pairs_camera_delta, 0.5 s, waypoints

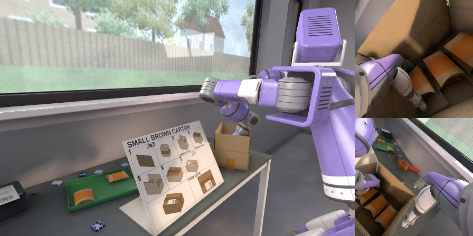R 333 -28 1188, -2 99 13, -100 -3 8, 96, tips 15 -13 123, 21 105 124, 4 106 125, -12 107 122. L 290 201 1054, 7 100 4, 94 -6 -34, 96, tips 15 13 123, 21 -106 124, 4 -106 125, -13 -107 122. Base. Camera 477, 2 -98 -22

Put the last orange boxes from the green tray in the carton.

R: thumb thumb_x=+0 thumb_y=+0 thumb_z=+0 index index_x=+0 index_y=+1 index_z=-1 ring ring_x=+0 ring_y=+0 ring_z=+0 | L: position x=-1 y=-38 z=-8 rotation rx=+0.0 ry=-0.1 rz=+0.0 thumb thumb_x=+0 thumb_y=+0 thumb_z=+0 index index_x=+0 index_y=+1 index_z=+0 middle middle_x=+0 middle_y=+0 middle_z=+0 ring ring_x=+0 ring_y=+0 ring_z=+0 | base forward=+0 left=+0 turn_left=+0.0
